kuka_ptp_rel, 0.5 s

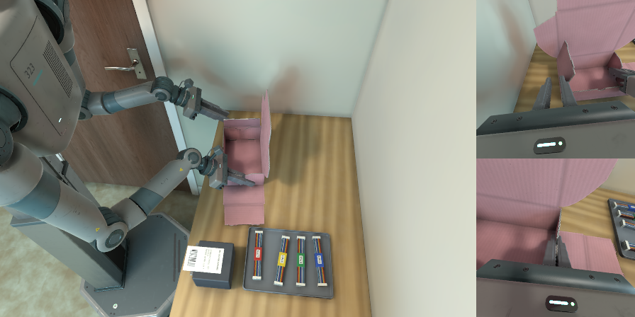R joints 6 -2 -46 85 -42 -60 64, 580 25 801, 79 -6 -61, -9 -100 -2, 2. L joints -18 12 -1 125 8 -51 4, 512 269 916, 81 -8 -58, -10 -100 -1, 22. Torso joints 897. Base. Camera 513 -639 1794, 3 62 -78, 99 -10 -5

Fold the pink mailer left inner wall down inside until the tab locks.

R: GRIP(0.2)
L: PTP_REL {A1 2.42, A2 -3.01, A3 -2.17, A4 -4.83, A5 -3.22, A6 1.93, A7 -0.53}
L: GRIP(70.2)
